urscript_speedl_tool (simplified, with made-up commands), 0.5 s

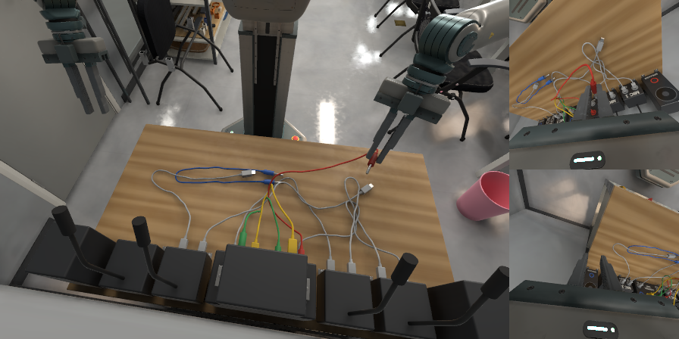R -421 491 493, 2 91 -42, 100 0 4, 30. L 290 501 347, -24 89 -39, 85 0 -53, 13. Base. Camera 693, 0 85 52, 100 0 0

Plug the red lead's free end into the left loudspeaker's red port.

right: speedl(in_tool([0.000, 0.001, 0.000, 0.00, 0.00, 0.00]), a=5)
right: rq_move(196)
left: speedl(in_tool([-0.029, 0.215, 0.097, -0.20, -0.01, -0.39]), a=5)
left: rq_move(255)
set_base([0.000, 0.000, 0.000])
